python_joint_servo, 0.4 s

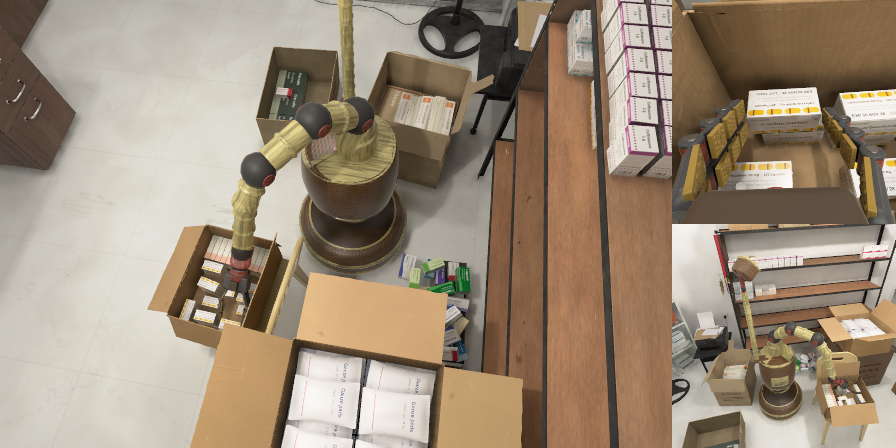R joints 128 52 36 73 -44 -39 16, -346 -678 521, -7 -81 -59, -100 8 0, 85. Torso joints 33. Base. Camera 212 -1007 2323, -12 39 -91, 98 18 -5
arm.servo_j([2.236, 0.915, 0.632, 1.266, -0.771, -0.689, 0.273])
arm.gripper.move(0.085)
torso.move(0.033)
base.move(0.000, 0.000, 0.000)

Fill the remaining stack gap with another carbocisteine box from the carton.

arm.servo_j([2.237, 0.914, 0.632, 1.268, -0.772, -0.689, 0.273])
arm.gripper.move(0.078)
